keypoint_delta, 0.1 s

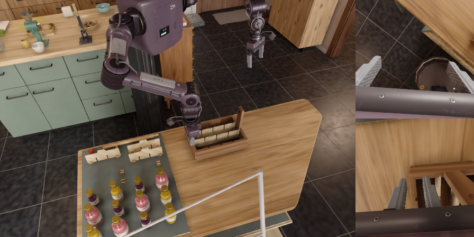R 18 912 756, 0 100 0, -26 0 97, 26. L 387 787 1203, 13 99 -11, -67 0 -75, 110. Base. Camera 1070, -3 71 70, 100 5 0

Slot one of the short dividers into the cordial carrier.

R448508493499499500499499500 L500500500 B500500500
